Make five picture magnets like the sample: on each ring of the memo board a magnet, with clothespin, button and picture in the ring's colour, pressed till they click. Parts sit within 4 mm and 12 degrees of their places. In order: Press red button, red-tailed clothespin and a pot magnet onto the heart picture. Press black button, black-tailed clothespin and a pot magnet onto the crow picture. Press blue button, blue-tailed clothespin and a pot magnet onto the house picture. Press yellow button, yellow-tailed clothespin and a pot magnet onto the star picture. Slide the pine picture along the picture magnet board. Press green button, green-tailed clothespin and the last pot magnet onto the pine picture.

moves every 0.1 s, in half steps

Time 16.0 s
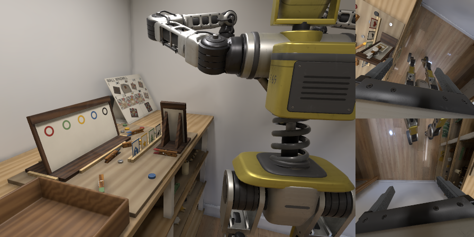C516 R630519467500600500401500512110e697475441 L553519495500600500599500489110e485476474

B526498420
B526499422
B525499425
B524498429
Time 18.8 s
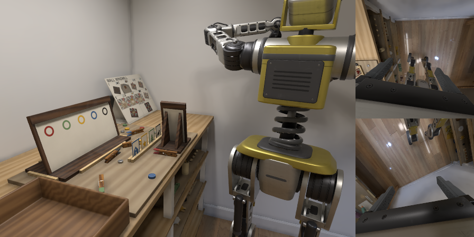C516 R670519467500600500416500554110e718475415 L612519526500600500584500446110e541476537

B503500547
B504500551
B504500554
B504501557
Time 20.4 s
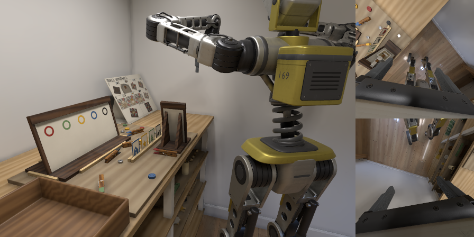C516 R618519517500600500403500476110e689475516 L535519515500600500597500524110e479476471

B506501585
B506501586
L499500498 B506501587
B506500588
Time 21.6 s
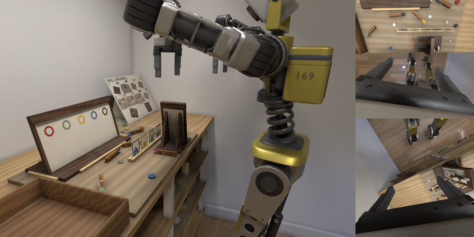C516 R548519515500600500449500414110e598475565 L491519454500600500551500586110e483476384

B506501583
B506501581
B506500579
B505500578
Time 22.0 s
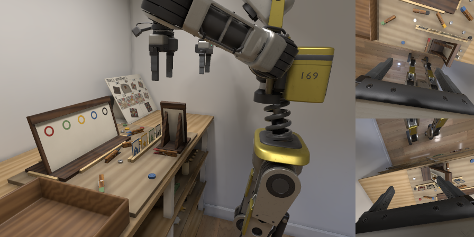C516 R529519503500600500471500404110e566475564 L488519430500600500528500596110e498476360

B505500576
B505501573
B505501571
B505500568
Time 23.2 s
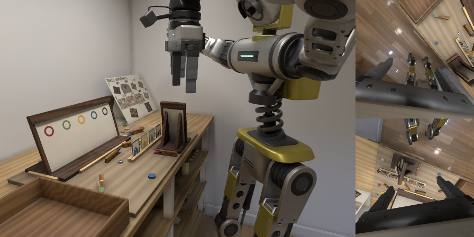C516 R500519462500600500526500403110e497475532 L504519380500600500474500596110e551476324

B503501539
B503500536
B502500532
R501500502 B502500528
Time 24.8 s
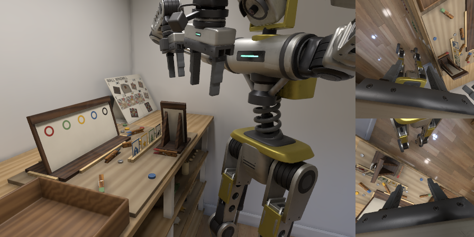C516 R501517439516598487539482410064e480478516 L515517377500596529448475582065e571480318

R537462442459516455500 L489440608586470491500e511536488
R529450443459520455500 L483422595587466488500e513534489
R517440445459522455500 L475404574586464485500e515536488
R507432447459524457500 L468392554584462481500e512536492
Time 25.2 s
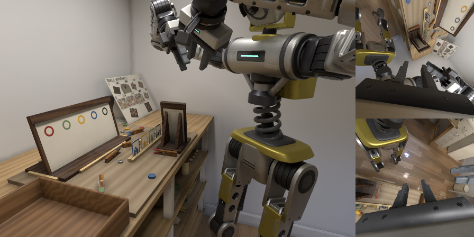C516 R507507427541579455515445418034e481484521 L512501398493561579429441539034e573488315

R495424451459526457500 L458384530582460475500e514536491
R482418455460528459500 L451382505583460471500e513532493
R469414460460530459500 L442386480582460469500
R456414467461532461500 L436394457581458465500
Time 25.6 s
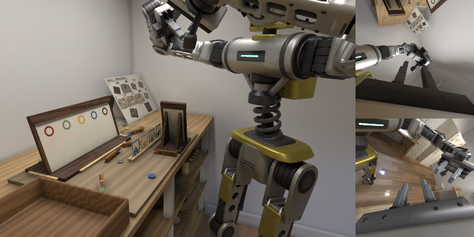C516 R504489417548546426479424439034e483489525 L502477400473510596414452481034e576494314

R441412476461534461500e515514524 L431408431582460461500
R429412485461536461500 L429422413580460457500
R417414493463538462500 L427444394579460453500
R408420503463540462500 L427464384576462452500
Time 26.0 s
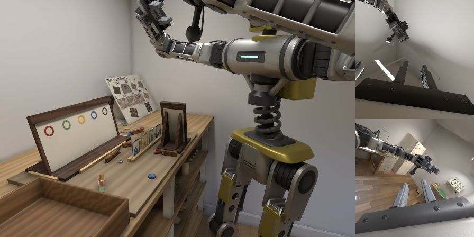C516 R489470413534510406444422472034e486492530 L486460382443471577419504441034e580501313

R397426515465542461500 L430490374576462450500
R389432527466544463500 L437512370573464449500
R382440539468544463500 L445538369572464447500
R376450552468546463500 L455560372572464445500
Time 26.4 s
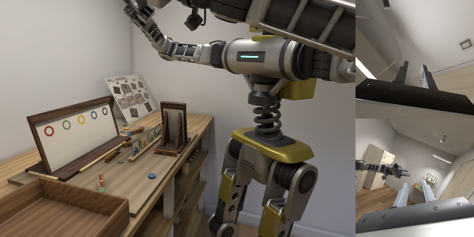C516 R465455419501480402421440512034e489495534 L472462354414467538450565442034e585503312

R373460566468548463500 L467582378572466445500
R374472576470548464500 L482598388571468443500e528490496
R374484589472548463500 L496616399568468440500
R377494601472550463500 L511630416567470438500
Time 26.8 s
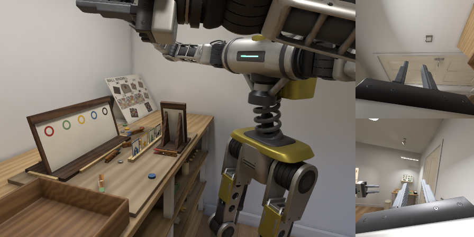C516 R437449435460464416420470551034e494495539 L468483330400497504497598481034e591501311

R381510614471552461500 L529638439567474436500
R385524625473554461500 L545642461563478433500
R397542634477554459500 L562638489563484431500
R408558641478552457500 L576630516563490431500
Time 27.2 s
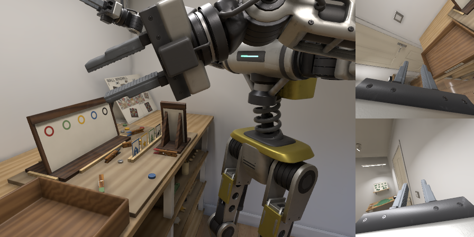C516 R413453462422468447443504582034e499495544 L477513320411546498543585530034e596500311

R422578644480552454500 L592614544563500431500
R437592645483552451500 L600594562561508434500
R457606642486550448500 L595562566552514443500e517498500
R477616638487548445500 L578534557540516458500e513496500
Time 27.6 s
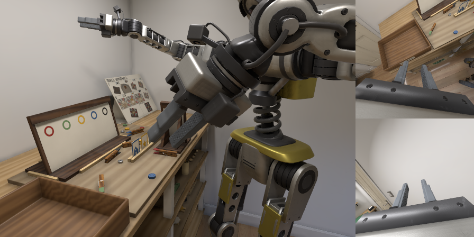C516 R399473493401496484483530594034e505497548 L497533331442576528575537555034e601500312

R498628632486544441500 L545516533522512477500
R516634624487540439500 L515506512
R537636610488536436500
R554636598489534434500 L498498501500500500500
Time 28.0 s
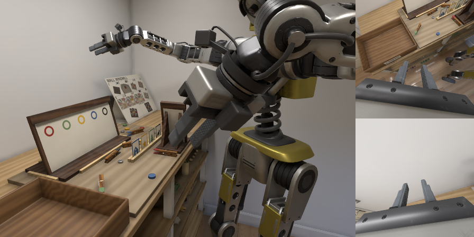C516 R402501520409540512527537589034e511498551 L503535336451579538581524554034e602500312

R574632584487530433500e525512510
R590628570487524433500e527512512
R604620554484518431500e527510512
R616608540482514430500e527508510
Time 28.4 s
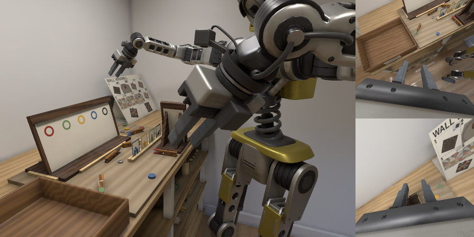C516 R421529536443580519558523578034e517501554 L503535336451579538581524554034e602501312

R624596522479510429500e524508508
R628582508475506430500e520504508
R611560497477500440500e519506506 L500502500
R586544491480496454500
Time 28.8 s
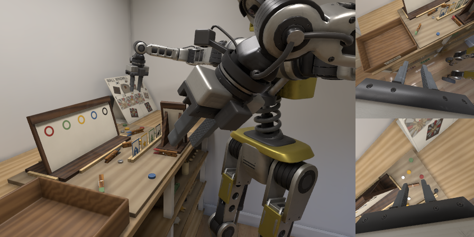C516 R447547539489599506568504573034e522502556 L503535336451578538581524554034e601500312

R547542490489498474500
R516552497497500491500
R500568500
R498580501
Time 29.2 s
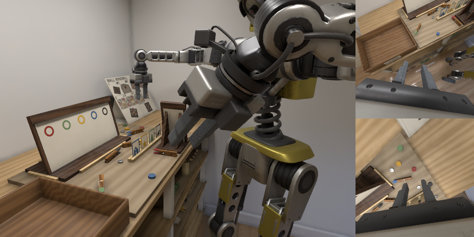C516 R453559537500600500568500574034e523502556 L503535336451578538581524554034e602500312

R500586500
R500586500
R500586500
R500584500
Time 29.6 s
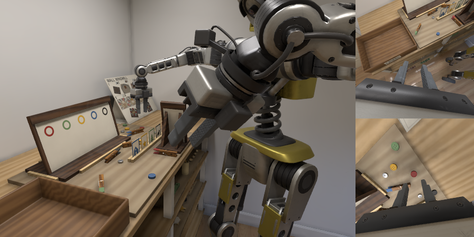C516 R453578537500600500568500574034e520501555 L503535336451578538581524554034e602500312

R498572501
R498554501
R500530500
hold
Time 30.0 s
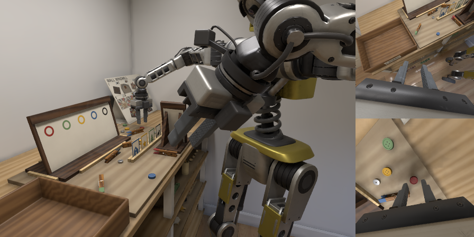C516 R453590537500600500568500574034e515501553 L503535336451579538581524554034e602500312

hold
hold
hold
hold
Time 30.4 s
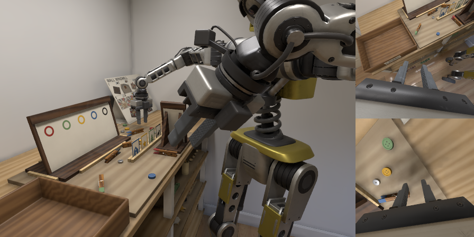C516 R453590537500600500568500574034e515501554 L503535336451578538581524554034e602500312

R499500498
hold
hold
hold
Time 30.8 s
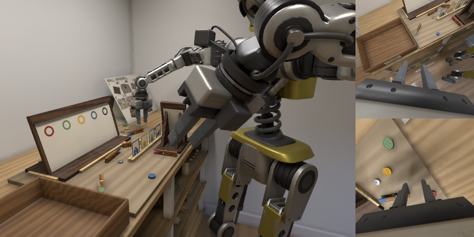C516 R453590537500600500568500574034e515501553 L503535336451578538581524554034e602500312

hold
R516484498500496500500
R537470496500494500500e548504517
R566476494500492500500e570506524
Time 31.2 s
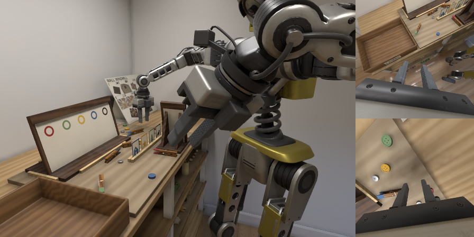C516 R457586537500600500566500575034e520501555 L503535336451579538581524554034e601500312

R584494492500490500500e580504523
R574514493500490500500
R549526495500492500500
R525522498499494498500
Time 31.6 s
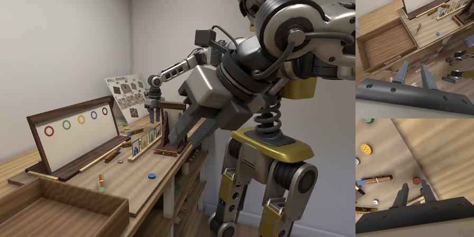C516 R472588535499600501561500580034e532502559 L503535336451578538581524554034e602500312

hold
hold
hold
R498512501
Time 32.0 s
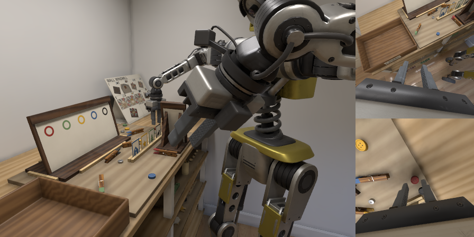C516 R473589535500600500560500580034e533502559 L503535336451578538581524554034e602500312

R498526501500502500500
R500530500
R500524500
R500516500
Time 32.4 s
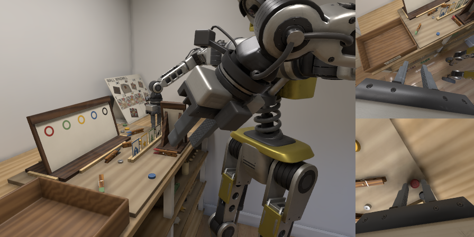C516 R473595535500600500560500580034e529502558 L503535336451578538581524554034e602500312

R500510500
hold
hold
hold
R500500500500500500466
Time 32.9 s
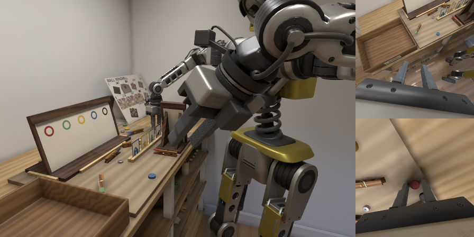C516 R473596535500600500560500580034e528502558 L503535336451578538581524554034e602500312

hold
hold
hold
R500492500
R500476500
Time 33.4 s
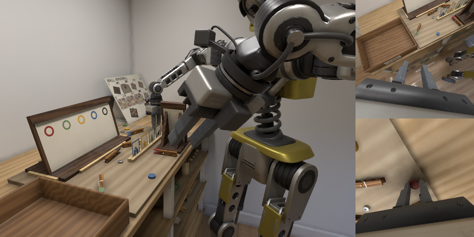C516 R473596535500600500560500580023e529501558 L503535336451578538581524554034e602500312

R500466489499490498500
R501462472499476496500
R500460451499464492500
R499456430500456489500e470502494
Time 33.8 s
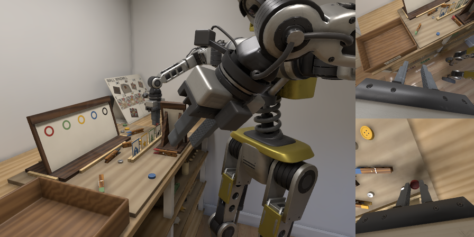C516 R473589531502600500551499586023e529501558 L503535336451578538581524554034e602500312

R500454417500454489500e460508489
R500454411499456490500
R500458411499458490500
R500460411499458490500
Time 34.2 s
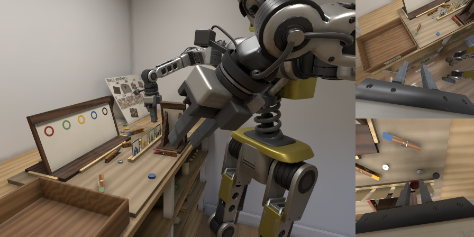C516 R473578511510599502515496599023e519501555 L503535336451578538581524554034e602500312

R500460411499460492500
R502460410499460492500
R506464409499458492500
R510470407498456494500
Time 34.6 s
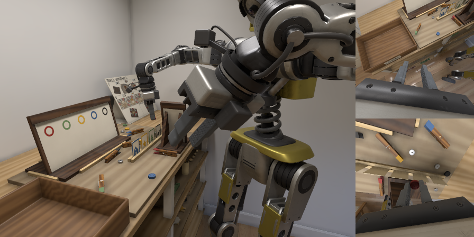C516 R473570494515599505487496599023e503500547 L503535336451579538581524554034e602500312

R516480407499456496500
R525492408497456499500
R533512412496454501500e438494439
R539530418493454505500e447500440
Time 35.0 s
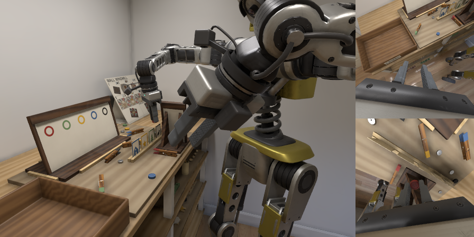C516 R478568471513599510451498587023e489499534 L503535336451579538581524554034e602500312

R545546429490452508500e460510446
R549560440486450509500e469518454
R541562454484454510500e480524467
R530556470485462512500
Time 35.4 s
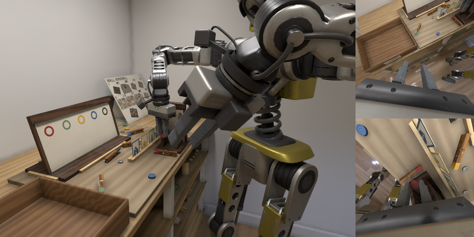C516 R488579458504600505423500564023e481502524 L503535336451579538581524554034e602501312

R517538483488474508500
R508518493495488504500
hold
R501500502500500500500
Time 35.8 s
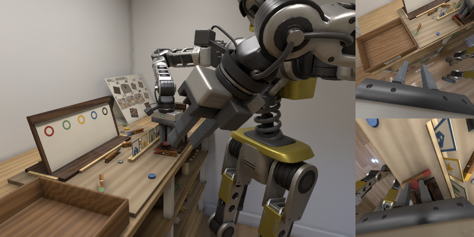C516 R490585456500600500416500554023e481505523 L503535336451578538581524554034e602500312

hold
hold
hold
R497512499
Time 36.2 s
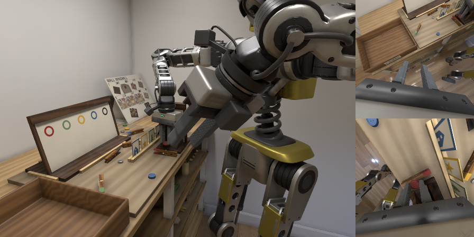C516 R490584456500600500416500554023e481505523 L503535336451578538581524554034e602501312

R497526499
R499528498
R500524500
R500522500
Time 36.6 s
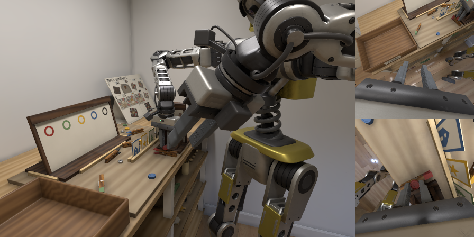C516 R490590456500600500416500555023e480507522 L503535336451578538581524554034e602501312

R500520500
R500522500
R500528500
R500528500
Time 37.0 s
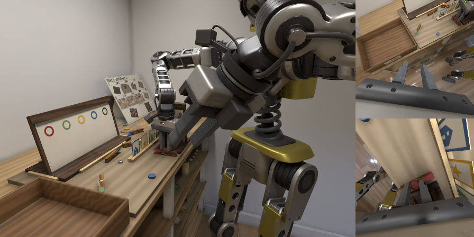C516 R490592456499600500416499554023e480508521 L504535336451578538581524554034e601500312

R500524500
R500502500
R500480500
R500474500
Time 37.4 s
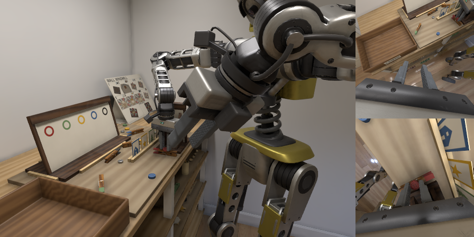C516 R490590456500600500416500555023e480508522 L503535336451579538581524554034e602501312

hold
hold
hold
hold
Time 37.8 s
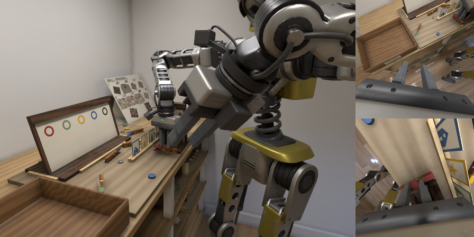C516 R490589456500600500416500555023e481507522 L503535336451579538581524554034e602501312

R497472499500502500500
R494442496500506500500
R489416493500506500500
R488400489500506500500e500456506
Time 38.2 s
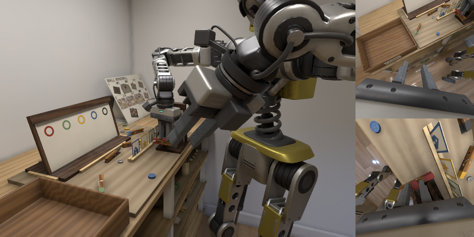C516 R489577455500600500418500557023e481503524 L503535336451578538581524554034e602501312

R485392488500506500500e501452502 Le499498498
R483392489e503454501
R481394490502504499500
R483394487502506499500
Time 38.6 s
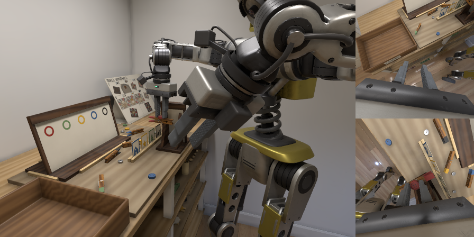C516 R485554453499600500420500560023e482493524 L503535336451579538581524554034e602501312

R483394487500506500500
R483398487500506500500
R483414489500506500500
R486436490500506500500e500468487
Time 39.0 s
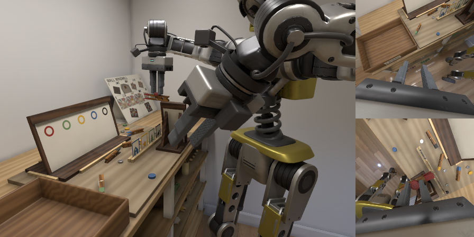C516 R481532450499600500423500564023e481485522 L503535336451578538581524554034e601501312

R492466494500504500500
R497490499
hold
hold
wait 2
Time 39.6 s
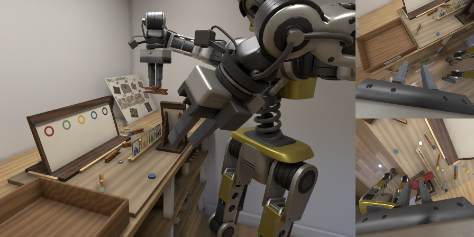C516 R480528449499600500424500565023e482483521 L503535336451578538581524554034e601501312

R500502500
hold
hold
hold
B500500498
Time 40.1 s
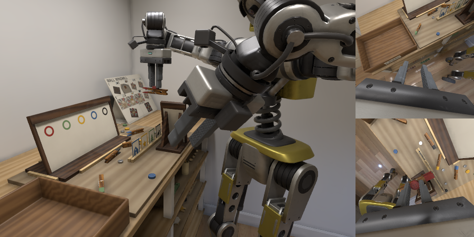C516 R480528449499600500424500565023e482483521 L503535336451578538581524554034e602501312

B500500490
B500500479
R501500502 L499500503 B500500467
B500500456
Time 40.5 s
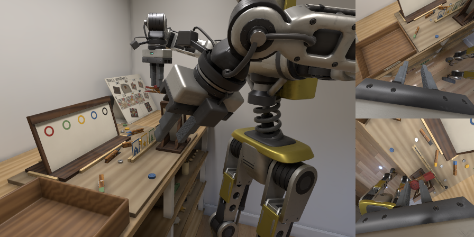C516 R481528455499600500428500569023e486483527 L497535340454578541584524549034e594501311

R501500502500502500500 B500500446
L498500501 B500500439
R499500503 B500500432
B500500427
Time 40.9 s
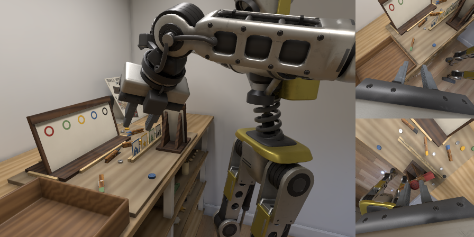C516 R486528476499600500445500583023e503483542 L478535360463578550592524531034e570501311

B500500424
L501500502 B500500422
B500500422
B500500423
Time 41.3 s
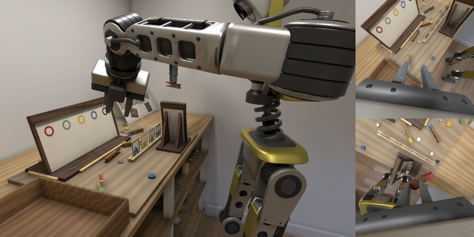C516 R497528497499600500466500594023e529483558 L462535387476579557597524508034e540501317

B500500427
B500500432
B500500439
B500500447
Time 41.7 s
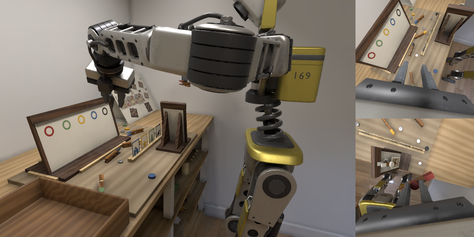C516 R510528513499600500485500599023e555483566 L454535412488579561597524489034e515501328

L499498498 B500500457
R499500498 B500500467
L499500498 B500500478
R499500498 B500500489
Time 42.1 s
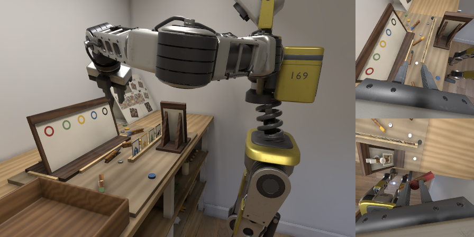C516 R516528519499600500494500600023e568483568 L451535423493579561595524481034e503501336

R499500498499498498500 L501500496
hold
R500500500500500500500
hold
